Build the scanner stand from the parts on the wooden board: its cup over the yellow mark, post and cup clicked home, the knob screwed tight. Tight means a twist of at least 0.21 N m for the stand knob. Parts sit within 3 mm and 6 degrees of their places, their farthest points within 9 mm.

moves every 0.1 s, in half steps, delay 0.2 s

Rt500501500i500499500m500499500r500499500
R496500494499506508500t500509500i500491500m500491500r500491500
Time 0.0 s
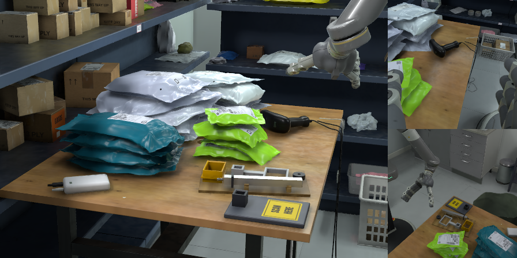C517 R594591670501553585600504497152t500408676i530590678m500590678r470590678e654478627

R489502487496514518500t500512500i500488500m500488500r500488500
R480504478491524533500t500511499i500489499m500489499r500489499
R474506472488536549500t500508499i500490499m500490499r500490499
R471510468487548559500t500507500i500489500m500489500r500489500
R469514465486556565500t500507500i500488500m500488500r500488500
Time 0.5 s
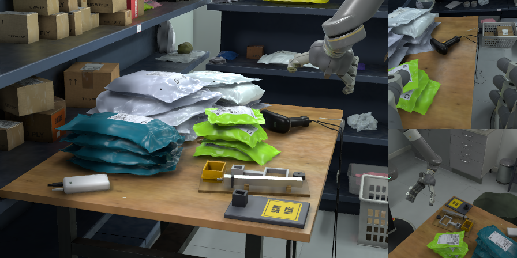C517 R590592666502558581593528478132t500421676i530576678m500576678r470576678e652479627

R467516463484562568500t500507500i500488500m500488500r500488500
R467518463486566565500t500507499i500488500m500488500r500488500
R467518463485568563500t500508499i500488500m500488500r500488500
R467520463487568561500t500508499i500488500m500488500r500488500
R467520465489570559500t500509500i500488500m500488500r500488500
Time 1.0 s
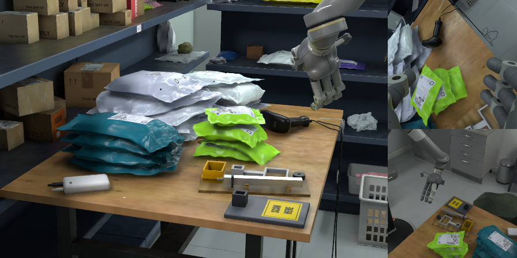C517 R581597655508571570532564431105t500430676i530558678m500558678r470558678e647483627

R467522465489574557500t500510500i500488500m500488500r500488500
R467524465489576553500t500511500i500488500m500488500r500488500
R469524465490578551500t500511500i500488500m500488500r500488500
R469524465490580549500t500511500i500488500m500488500r500488500
R469526467492582545500t500512500i500488500m500488500r500488500
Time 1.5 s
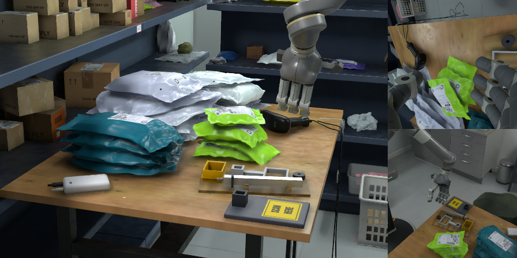C517 R572604644512582555446552434074t500443676i530541678m500541678r470541678e641488626

R469528469491584541500t500512500i500488500m500488500r500488500
R471528466493586539500t500512500i500495500m500495500r500495500
R471528468495586537500t500512500i500495500m500495500r500495500
R471530468495588535500t500512500i500497500m500497500r500497500
R471532468495588531500t500512500
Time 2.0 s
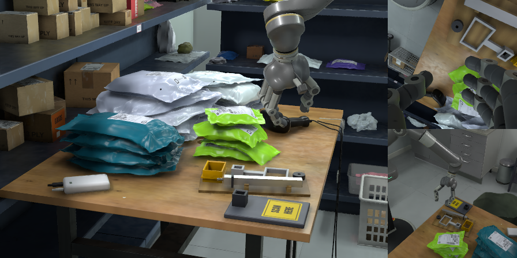C517 R563612635516591539402518499045t500459676i530528678m500528678r470528678e634496624

R471534470496590526500t500503500i500498500m500498500r500498500
R473536470496590522500t500512497i500493498m500493498r500493498
R474538472498592520500t500502500i500499500m500499500r500499500
R476538476497590516500t500511498i500495499m500495499r500495499
R480538480499586512500t500501501i500503501m500503501r500503501
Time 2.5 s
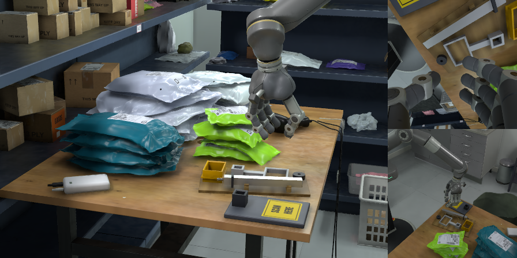C517 R555622626520596520435497576026t500472675i530522677m500522677r470522677e626505622

R485536485499576510500t500500501
R489532489499564506500e487522509
R494526495500548504500
R498524498500534502500
R500516498500520502500
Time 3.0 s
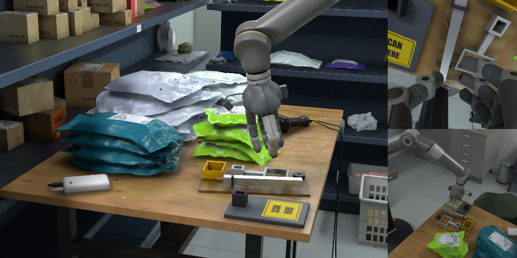C517 R551631621521598506497494600028t500473676i530524678m500524678r470524678e622514623

hold
hold
hold
R500502500
R496512500
R494522499498500500500
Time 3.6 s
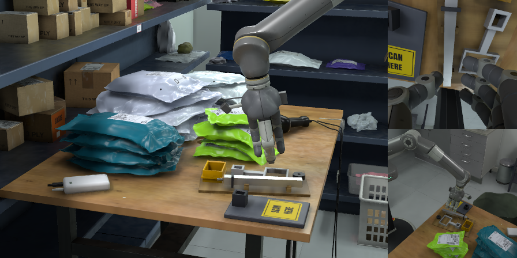C517 R551633621521598504506494600028t500473676i530524678m500524678r470524678e621515623

R492526497
R490528497
R492534497
R492538499500500500500
R496540498
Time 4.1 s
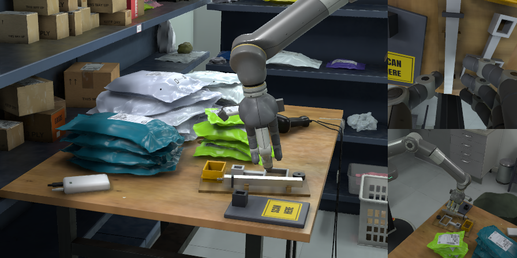C517 R549640620521598503506495600028t500473676i530524678m500524678r470524678e618521623

R498538500
R500530500
R502524500
R500516500
R500510500
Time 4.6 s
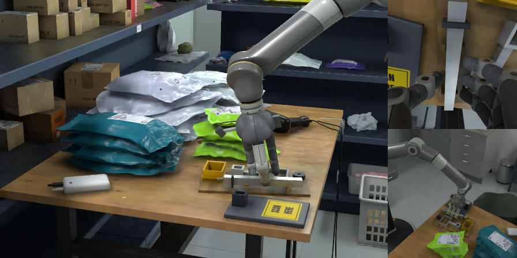C517 R548650620522598503506495600028t500473676i530524678m500524678r470524678e615528622

hold
hold
hold
Rt500508500i500492500m500492500r500492500
Rt500503500i500498500m500498500r500498500
Rt500512496i500494498m500494498r500494498
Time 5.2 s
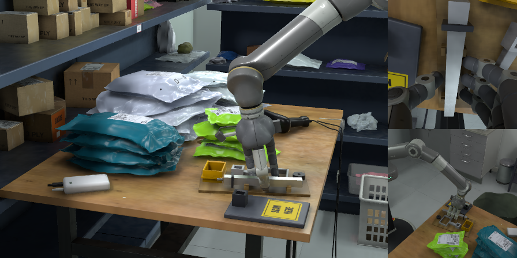C517 R548652620521598503506495600028t500473676i530524678m500524678r470524678e615529622

Rt500505500i500495500m500495500r500495500
Rt500499500i500496500m500496500r500496500
R500500502t500504499i500498500m500498500r500498500
Rt500517493i500494497m500494497r500494497
Rt500528487i500489495m500489495r500489495
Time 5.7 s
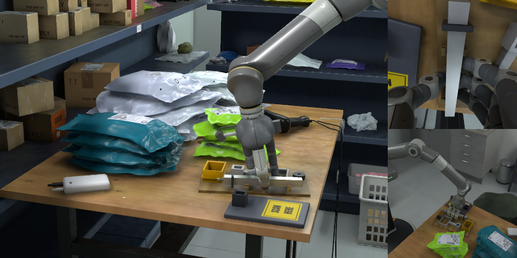C517 R548652620521598503506495600017t500478676i530518678m500518678r470518678e615528622

R500494500t500528486i500488495m500487495r500487495
R500482500t500528487i500485495m500486495r500486495
R498468498t500527487m500485495
R497456494i500485494
R495446488497498508500t500526487m500485494r500485494
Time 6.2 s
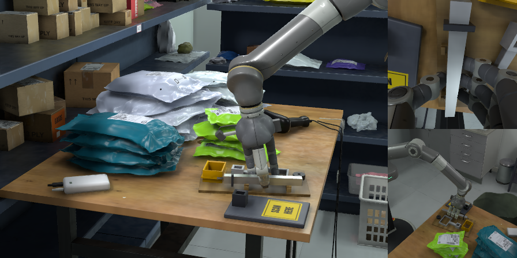C517 R548650620521598503506495600014t500481675i530518678m500518678r470518677e616527622

R493444485494496521500
R495450486491494533500
R497462488485492539500
R497470488484494544500
R497474488484498546500
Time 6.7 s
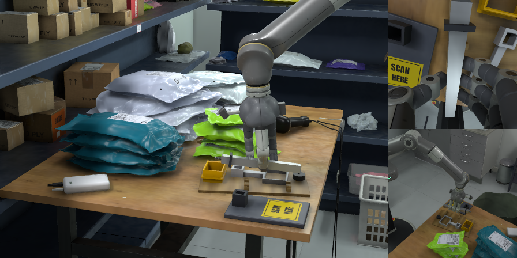C517 R546637617503600498503502600014t500481675i530518678m500518678r470518677e625507625

R499474484484500546500
R497474484486504545500
R495476484488508545500
R492478481490512545500
R492480479494516545500
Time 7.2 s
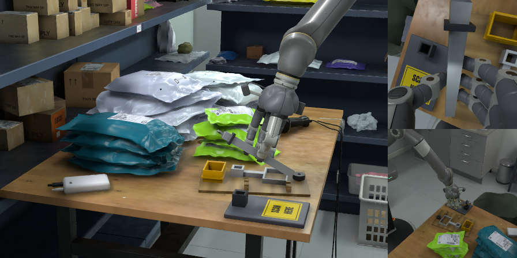C517 R544630612461591485499516599014t500481675i530518678m500518678r470518677e636492636

R492482475500520542500e504496457
R492482473504524542500e497504424
R489484471510526541500
R488486475515526539500
R488488473519526538500
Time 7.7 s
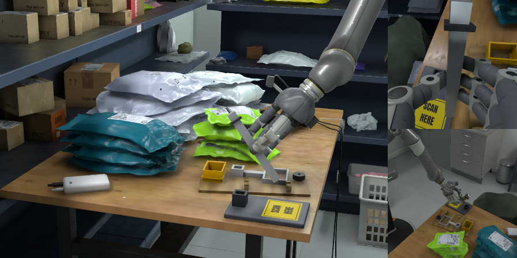C517 R541624606426567494509519598014t500481675i530518678m500518678r470518677e637492624

R485490469526528540500
R485492467530528540500
R483492461529524536500
R480494460527518530500
R483504465518512519500
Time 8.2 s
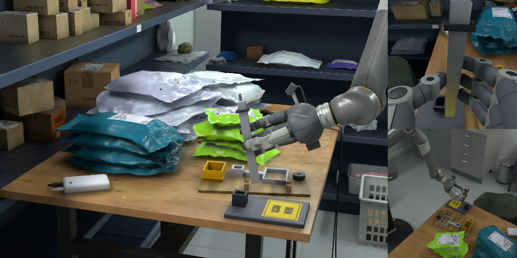C517 R537620599410535525528504596014t500481675i530518678m500518678r470518677e634507596

R486514473
R491512487
hold
hold
hold
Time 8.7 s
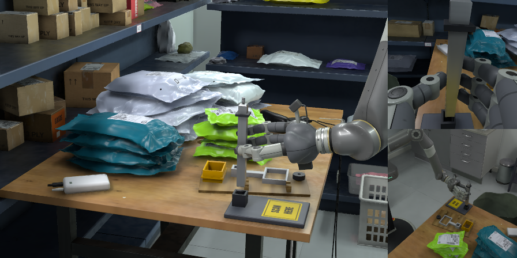C517 R533622592409521535535498594014t500481675i530518678m500518678r470518677e632517587

R500502500
R500508500
R502512498500500502500
R502514498
R500516498
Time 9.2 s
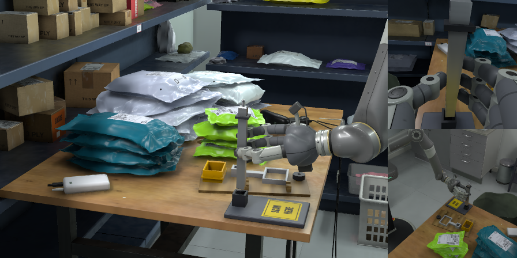C517 R533624592409521535535498594014t500481675i530518678m500518678r470518677e632519587

R500516500
R500518502
R500520502
R500520500
R502518500
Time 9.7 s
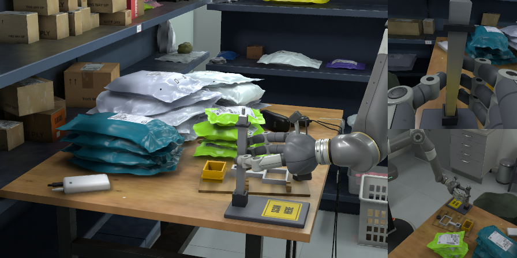C517 R533629592409521535535498594014t500481675i530518678m500518678r470518677e630523585

R502516500
R502516500
R500514500
R500514500
R502516500
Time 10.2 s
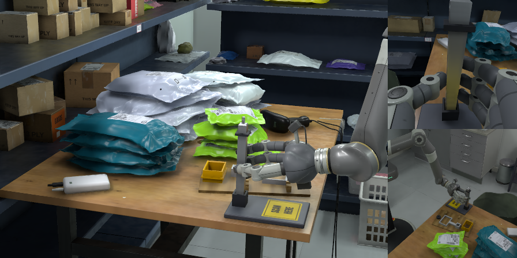C517 R533633592408520535535498594013t500481675i530518678m500518678r470518677e629528584

R502522500500500498500
Rt500525488m500484494
Rt500526487m500485495
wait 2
R502512500
R502504500
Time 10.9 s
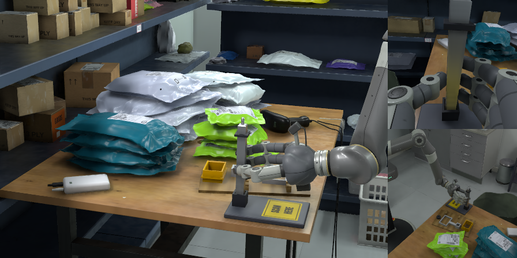C517 R533634592408520535535498594013t500481674i530518678m500518678r470518677e629529584

R502498500
R502496500
hold
R502496500
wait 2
Rt500517492i500495498m500489496r500495498
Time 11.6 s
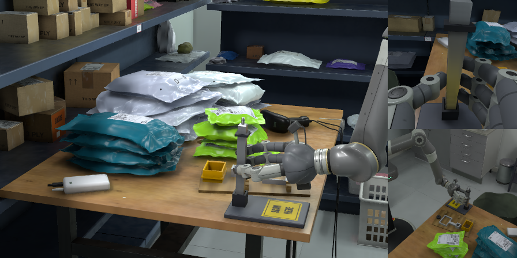C517 R533634592409521535535498594014t500481674i530519678m500518678r470519677e629527584

Rt500501503i500511504m500509504r500511504
Rt500466510i500561504m500535507r500561504
Rt500440507i500590490m500555504r500592488
Rt500435500i500581483m500556499r500585480
Rt500455495i500547481m500542494r500546481
Rt500473492i500520488m500524494r500517489
R500500500t500486495i500512491r500513490
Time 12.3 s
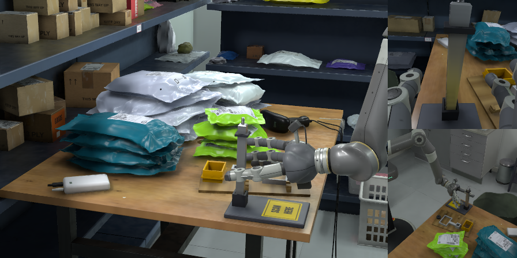C517 R533633592409521535535498594133t500422682i530610669m500579682r470611667e629527584

Rt500490496r500510493
R508500501t500503498i500508493m500493499r500508494
R524500504t500509499m500489500
R543496508500500498500m500489499r500501499
R560492517500500496500t500509499m500490499
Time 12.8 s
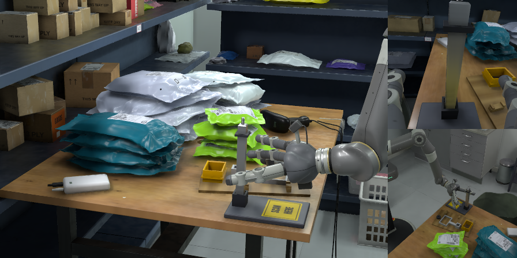C517 R535633592409521535535498594144t500415677i530623659m500583679r470624658e630526584

R567488534497498488500t500507499m500490499
R565480557494496476500t500507499m500488500
R545474580491496465500t500506499m500488500
R518472597488494459500t500507499m500487500
R490476599488492457500t500507500m500495500
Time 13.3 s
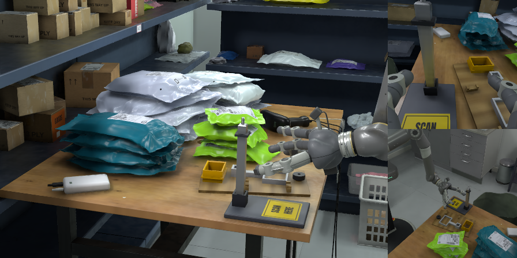C517 R551629604413538531532496595117t500426676i530623658m500566678r470624657e635508593

R472482591490492459500t500508500m500495500
R461486580491492461500t500509500m500496500
R454492566491492465500t500509500e508474574
R449500559491492467500t500501500i500501499m500493500
R446508553489492469500t500511500i500498502m500477498r500495504
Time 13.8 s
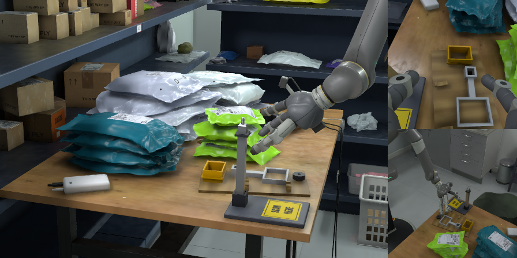C517 R544626627430569521523495597097t500436676i530624658m500557678r470624657e639491620

R439516543490494473500t500502500i500501499m500501500r500500499
R433524536492494475500t500504500r500501499
R434532524494494482500e454568456
R441540511497498492500i500503497e455564488
R455540508e463558495
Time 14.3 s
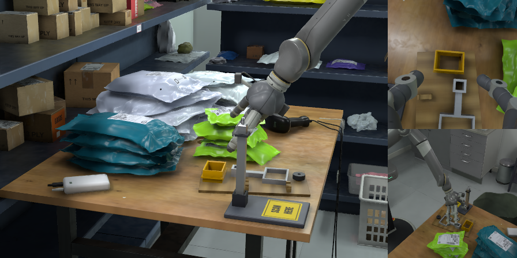C517 R527632638448585510516497599090t500441676i530623659m500555678r470625657e630503613

R466534497500500500500e474544496
R481522494500500500500
hold
hold
R500500500
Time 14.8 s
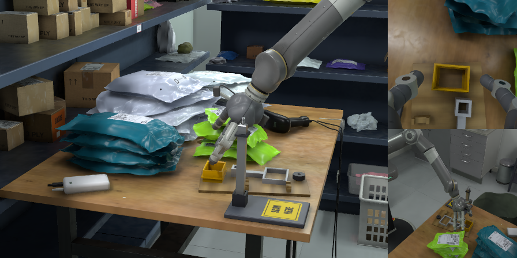C517 R519639639450586510516498599091t500441676i530622659m500556678r470625657e624513612

hold
hold
R500504500500502500500
R498514502500504500500
R496524500500504500500
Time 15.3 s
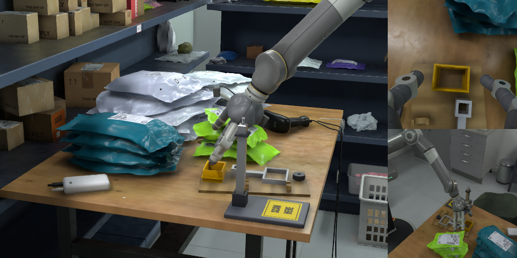C517 R519639639449586511517498599091t500441676i530622659m500556678r470625657e624513612

R496528500500504500500
R498528500500504500500
R500530500
R500524500
R502520502
